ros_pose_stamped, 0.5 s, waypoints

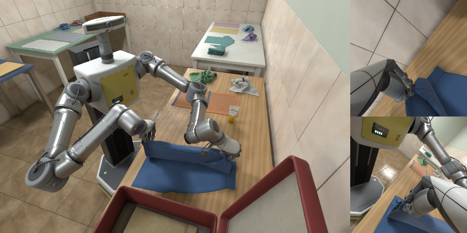R 429 -115 165, 0 2 -100, -36 93 2, 0, tips 17 41 135, 26 54 136, 8 54 136, -11 51 131. L 779 70 124, -13 32 -94, -93 -37 0, 0, tips 17 -40 135, 25 -54 136, 3 -52 134, -11 -49 131. Base. Camera 935 -513 834, -49 59 -64, 77 63 0
right_pose: {position: {x: 0.4285, y: -0.1151, z: 0.1654}, orientation: {x: -0.186, y: 0.983, z: 0.010, w: 0.002}}
right_gripper: {position: 0.0000}
right_thumb: {thumb_x: 0.0169, thumb_y: 0.0412, thumb_z: 0.1348}
right_index: {index_x: 0.0258, index_y: 0.0535, index_z: 0.1356}
right_middle: {middle_x: 0.0084, middle_y: 0.0536, middle_z: 0.1361}
right_ring: {ring_x: -0.0110, ring_y: 0.0512, ring_z: 0.1311}
left_pose: {position: {x: 0.7786, y: 0.0700, z: 0.1237}, orientation: {x: -0.815, y: 0.553, z: 0.145, w: 0.097}}
left_gripper: {position: 0.0000}
left_thumb: {thumb_x: 0.0167, thumb_y: -0.0400, thumb_z: 0.1348}
left_index: {index_x: 0.0255, index_y: -0.0541, index_z: 0.1357}
left_middle: {middle_x: 0.0026, middle_y: -0.0518, middle_z: 0.1341}
left_ring: {ring_x: -0.0112, ring_y: -0.0490, ring_z: 0.1306}
base: {forward: 0.0000, left: 0.0000, turn_left: 0.000}

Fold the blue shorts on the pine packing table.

right_pose: {position: {x: 0.4028, y: -0.0493, z: 0.2050}, orientation: {x: -0.186, y: 0.982, z: 0.037, w: -0.007}}
right_thumb: {thumb_x: 0.0229, thumb_y: 0.0856, thumb_z: 0.1096}
right_index: {index_x: 0.0183, index_y: 0.0292, index_z: 0.1224}
right_middle: {middle_x: 0.0047, middle_y: 0.0388, middle_z: 0.1279}
right_ring: {ring_x: -0.0110, ring_y: 0.0513, ring_z: 0.1318}
left_pose: {position: {x: 0.7593, y: 0.1170, z: 0.1507}, orientation: {x: -0.815, y: 0.553, z: 0.145, w: 0.097}}
left_thumb: {thumb_x: 0.0231, thumb_y: -0.0842, thumb_z: 0.1105}
left_index: {index_x: 0.0189, index_y: -0.0292, index_z: 0.1234}
left_middle: {middle_x: 0.0057, middle_y: -0.0413, middle_z: 0.1281}
left_ring: {ring_x: -0.0110, ring_y: -0.0514, ring_z: 0.1316}
